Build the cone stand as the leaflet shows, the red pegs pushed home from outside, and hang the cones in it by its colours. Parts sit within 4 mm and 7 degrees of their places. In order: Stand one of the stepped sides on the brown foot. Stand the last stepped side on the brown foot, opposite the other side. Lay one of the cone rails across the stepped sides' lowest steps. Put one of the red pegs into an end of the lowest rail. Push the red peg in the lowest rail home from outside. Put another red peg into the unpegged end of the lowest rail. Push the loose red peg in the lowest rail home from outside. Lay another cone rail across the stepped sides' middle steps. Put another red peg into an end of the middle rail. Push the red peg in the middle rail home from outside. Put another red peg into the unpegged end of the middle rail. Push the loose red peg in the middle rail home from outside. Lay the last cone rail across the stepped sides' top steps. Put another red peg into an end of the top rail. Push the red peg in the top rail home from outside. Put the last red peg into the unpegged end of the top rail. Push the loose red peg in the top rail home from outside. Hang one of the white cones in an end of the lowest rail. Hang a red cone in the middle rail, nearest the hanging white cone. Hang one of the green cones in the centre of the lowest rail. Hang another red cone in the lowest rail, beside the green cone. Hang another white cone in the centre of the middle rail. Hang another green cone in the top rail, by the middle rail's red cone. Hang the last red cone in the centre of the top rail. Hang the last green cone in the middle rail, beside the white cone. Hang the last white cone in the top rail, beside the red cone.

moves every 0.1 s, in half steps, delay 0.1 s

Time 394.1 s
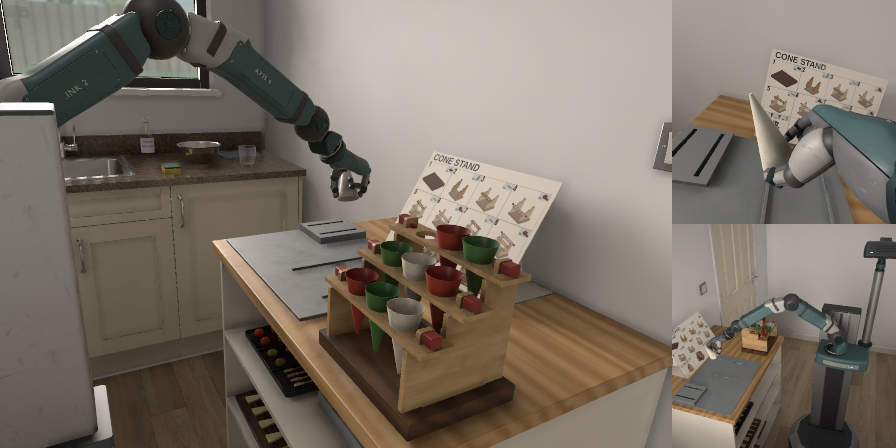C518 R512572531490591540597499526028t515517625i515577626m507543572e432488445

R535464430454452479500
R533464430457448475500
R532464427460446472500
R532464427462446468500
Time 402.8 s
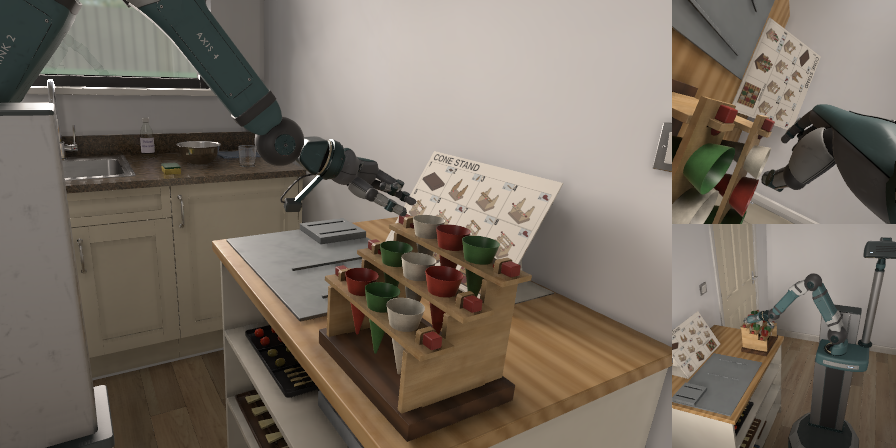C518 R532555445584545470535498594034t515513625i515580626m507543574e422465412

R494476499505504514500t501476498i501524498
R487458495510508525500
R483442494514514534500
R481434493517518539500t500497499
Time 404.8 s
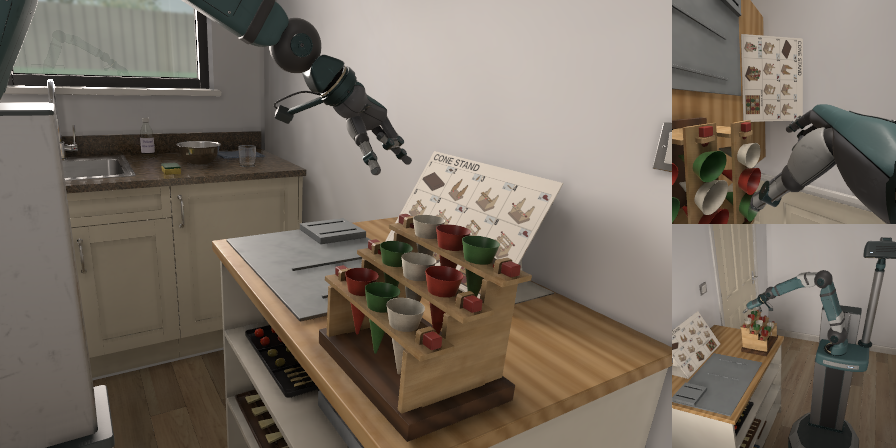C518 R526537443552579468552500585071t515488623i516605624m507543574e409459407

done
